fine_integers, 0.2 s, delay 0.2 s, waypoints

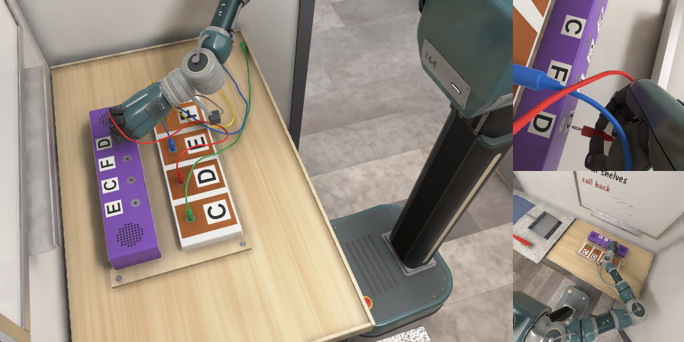R 675 -231 99, 71 -53 -46, 62 78 6, 1, tips 18 34 107, 18 55 109, 6 45 65, -10 42 57, -22 41 52. Base. Camera 618 459 824, -20 -54 -82, -94 35 -1
67472,-23143,9936,7151,19390,-3544,90,1752,3412,10668,1848,5547,10880,629,4458,6494,-999,4229,5738,-2159,4140,5207,0,0,0

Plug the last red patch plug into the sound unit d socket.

67230,-23205,9132,7152,19388,-3546,27,1777,3839,10468,1926,4950,10588,620,4475,6466,-1021,4319,5641,-2153,4150,5211,-3,3,0
